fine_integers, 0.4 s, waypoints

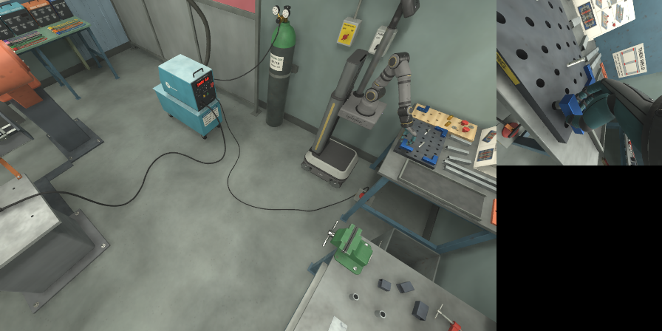R 391 -216 241, 5 -33 -94, 100 5 3, 19, tips 14 21 104, 21 52 105, 3 53 106. Base. Camera 150 -1578 1325, -36 43 -83, 78 62 -2
39131,-21576,24070,19725,20670,-3027,1858,1363,2141,10433,2102,5238,10537,315,5280,10573,0,0,0

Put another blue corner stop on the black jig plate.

39187,-21491,23532,18850,20328,-3741,312,1649,5281,9107,1731,3429,9837,323,4106,10036,3,18,-3
